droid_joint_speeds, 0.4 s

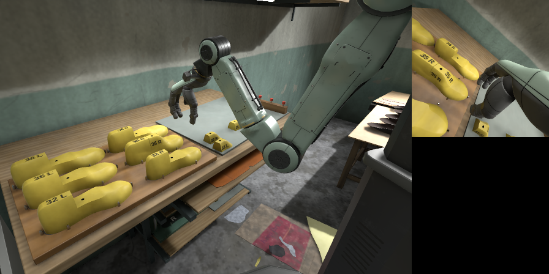R joints -39 11 131 -7 -107 7, 452 292 127, -2 -2 -100, 89 46 -2, 58, tips 19 17 148, 30 94 150, 8 95 150, -13 48 79. Torso joints 662. Base. Camera -256 448 444, 83 -28 -48, -31 -95 2

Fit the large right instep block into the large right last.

[0.69, -0.08, 0.13, 0.45, -0.04, -0.44, 0.49, 0.000, 0.000, 0.000, 0.000, 0.000, 0.000, 0.000, 0.000, 0.000, 0.000, 0.000, 0.000, 0.000, 0.000, 0.000, 0.000]
